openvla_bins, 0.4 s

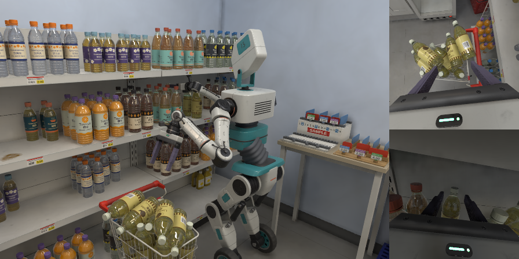R -162 -337 2144, -68 -15 72, 74 -18 65, 66. L -172 178 1400, -35 94 -6, -75 -24 62, 106. Base. Camera 1423, 3 -96 -28

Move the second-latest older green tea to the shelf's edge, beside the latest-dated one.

121 127 134 128 128 128 131 128 128 128 128 128 128 211 128 128 128
